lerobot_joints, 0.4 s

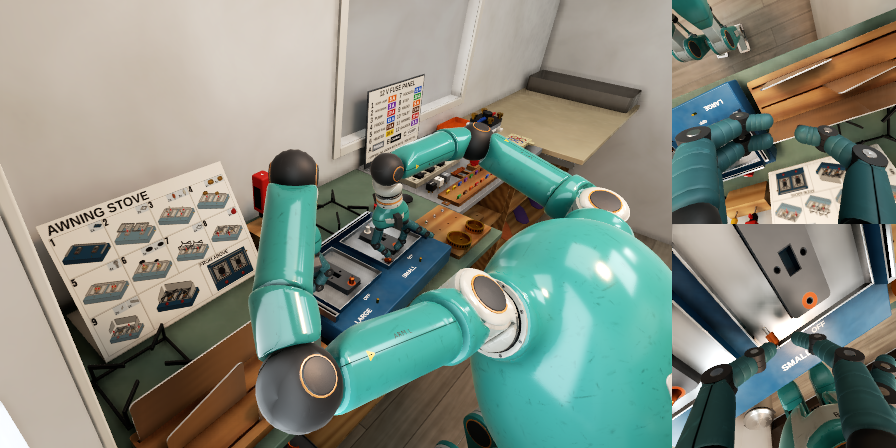R joints 129 32 -77 96 -75 100 20, 417 29 106, -6 -20 -98, -29 -93 20, 59, tips 0 -17 145, 12 16 147, -12 102 130. L joints 144 120 -83 125 -62 110 115, 331 392 224, 0 0 -100, 25 97 0, 20, tips 0 19 129, 12 -18 131, -12 -18 131. Torso joints 347. Base. Camera -137 725 752, 62 -56 -55, -64 -76 5
{"right_j1.pos": 129.1, "right_j2.pos": 32.0, "right_j3.pos": -77.4, "right_j4.pos": 95.9, "right_j5.pos": -74.9, "right_j6.pos": 100.0, "right_j7.pos": 19.7, "right_grip.pos": 47, "right_thumb_x.pos": 0.0, "right_thumb_y.pos": -16.9, "right_thumb_z.pos": 145.1, "right_index_x.pos": 11.5, "right_index_y.pos": 16.1, "right_index_z.pos": 146.9, "right_middle_x.pos": -11.5, "right_middle_y.pos": 101.7, "right_middle_z.pos": 130.1, "left_j1.pos": 144.0, "left_j2.pos": 119.8, "left_j3.pos": -83.2, "left_j4.pos": 125.1, "left_j5.pos": -62.1, "left_j6.pos": 109.5, "left_j7.pos": 115.2, "left_grip.pos": 16, "left_thumb_x.pos": 0.0, "left_thumb_y.pos": 19.2, "left_thumb_z.pos": 129.3, "left_index_x.pos": 11.5, "left_index_y.pos": -18.4, "left_index_z.pos": 130.7, "left_middle_x.pos": -11.5, "left_middle_y.pos": -18.2, "left_middle_z.pos": 130.8, "t1.pos": 346.7, "forward.pos": 0.0, "left.pos": 0.0, "turn_left.pos": 0.0}

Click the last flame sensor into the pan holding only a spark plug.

{"right_j1.pos": 128.6, "right_j2.pos": 31.5, "right_j3.pos": -78.3, "right_j4.pos": 95.3, "right_j5.pos": -75.5, "right_j6.pos": 100.4, "right_j7.pos": 19.3, "right_grip.pos": 47, "right_thumb_x.pos": 0.0, "right_thumb_y.pos": -16.5, "right_thumb_z.pos": 145.2, "right_index_x.pos": 11.5, "right_index_y.pos": 16.0, "right_index_z.pos": 146.9, "right_middle_x.pos": -11.5, "right_middle_y.pos": 103.0, "right_middle_z.pos": 128.9, "left_j1.pos": 144.0, "left_j2.pos": 119.8, "left_j3.pos": -83.2, "left_j4.pos": 125.1, "left_j5.pos": -62.0, "left_j6.pos": 109.5, "left_j7.pos": 115.2, "left_grip.pos": 16, "left_thumb_x.pos": 0.0, "left_thumb_y.pos": 19.0, "left_thumb_z.pos": 129.4, "left_index_x.pos": 11.5, "left_index_y.pos": -18.5, "left_index_z.pos": 130.6, "left_middle_x.pos": -11.5, "left_middle_y.pos": -18.7, "left_middle_z.pos": 131.2, "t1.pos": 346.7, "forward.pos": 0.0, "left.pos": 0.0, "turn_left.pos": 0.0}
